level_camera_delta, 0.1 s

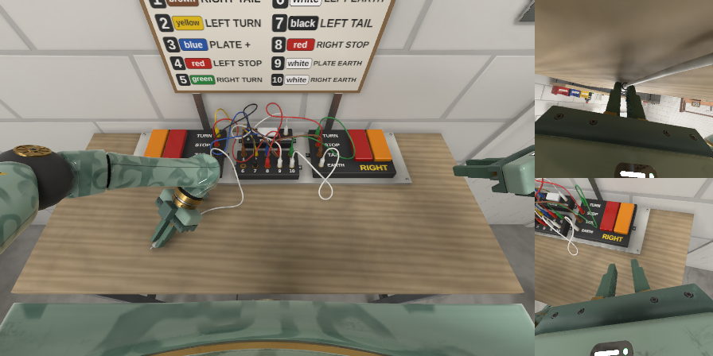R 402 396 278, -24 79 56, 91 -1 41, 26. L -272 591 195, -57 57 -59, 71 0 -70, 11. Base. Head 0 57. Camera 606, 0 84 54, 100 0 0

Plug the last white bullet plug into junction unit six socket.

R500500500 L502488500501500499489 B500500500
